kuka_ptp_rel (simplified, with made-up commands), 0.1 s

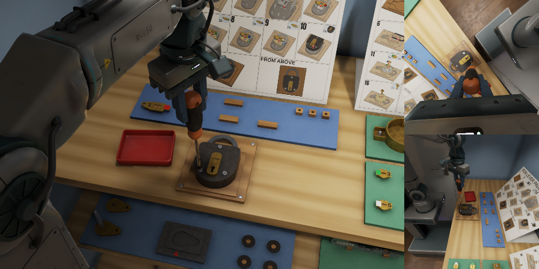R joints -11 -8 -22 107 -4 80 -66, 390 -82 1069, 0 -1 -100, -83 55 -1, 31. Torso joints 383. Camera -93 -257 1584, 63 21 -75, 25 -97 -6

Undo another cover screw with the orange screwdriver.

PTP_REL {A1 1.28, A2 0.34, A3 0.99, A4 -0.15, A5 0.22, A6 0.21, A7 12.26}
GRIP(0.1)
